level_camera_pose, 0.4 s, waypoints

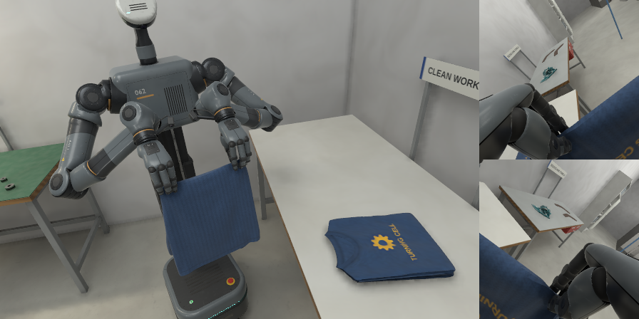R -240 448 647, 8 99 -12, 47 -14 -87, 2, tips 17 34 124, 24 53 126, 6 53 125, -13 48 121. L -59 449 737, 6 99 -13, -45 15 88, 4, tips 17 -33 124, 24 -53 126, 6 -54 125, -13 -49 122. Base. Camera 1655, -5 51 86, 99 11 0
R440612412508599488547486413002t500500500i500500500m500500500r500500500 L485612434506599487455515588004t500500500i500500500m500500500r500500500 B500500500

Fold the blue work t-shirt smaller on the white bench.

R440612411508599489547487413000t503521493i499487494m500494497r501499500 L486612434506599487455514588000t502478492i499513495m500507496r501501499 B427500501
